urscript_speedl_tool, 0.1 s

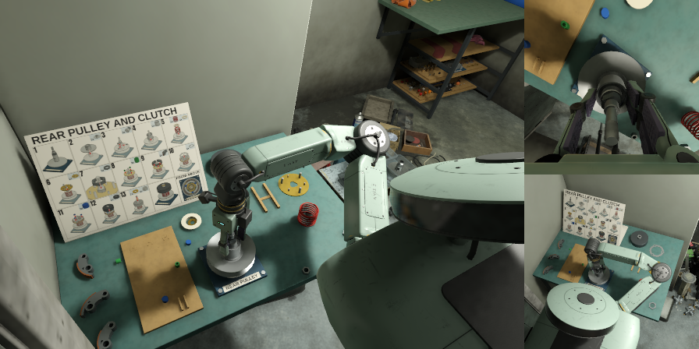R -25 750 506, 0 100 0, 47 0 88, 48. Base. Camera 1699, 5 71 71, 100 -7 0

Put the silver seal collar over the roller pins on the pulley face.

speedl(in_tool([-0.002, 0.001, 0.027, 0.00, 0.00, 0.00]), a=5)
rq_move(178)
set_base([0.000, 0.000, 0.00])
